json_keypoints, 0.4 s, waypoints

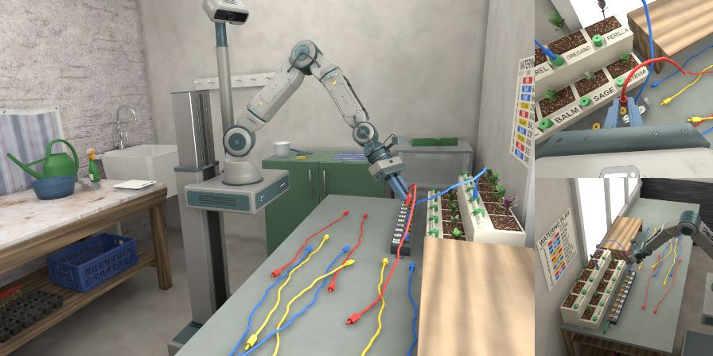R 657 -93 159, 56 -29 -77, -45 -89 1, 13. Base. Camera 718 -1151 472, -42 88 -23, 91 42 -6
{"arm": {"points": [588.9, -57.4, 251.5, 664.1, -78.0, 158.8, 649.2, -107.4, 159.1]}, "base": [0.0, 0.0, 0.000]}

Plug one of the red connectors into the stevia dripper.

{"arm": {"points": [636.5, -86.9, 201.4, 725.5, -108.2, 123.2, 718.8, -127.0, 123.2]}}
